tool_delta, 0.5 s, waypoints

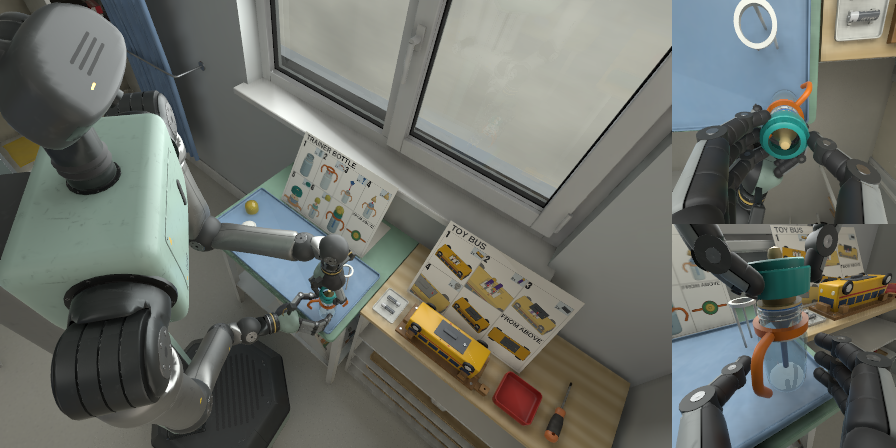R 23 1081 490, 89 21 41, 42 0 -91, 71, tips 0 -46 145, 23 42 147, 0 43 147, -23 42 147. L 44 989 499, -1 100 -1, 66 0 -75, 49, tips 0 34 145, 23 -24 146, 0 -32 146, -23 -22 146. Base. Camera 1139, 5 79 61, 100 -7 0

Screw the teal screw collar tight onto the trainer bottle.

R499500519499500500491t500505500i500497500m500496500r500497500 L500500500500500500485t500471492i500516495m500517496r500517494 B500500500
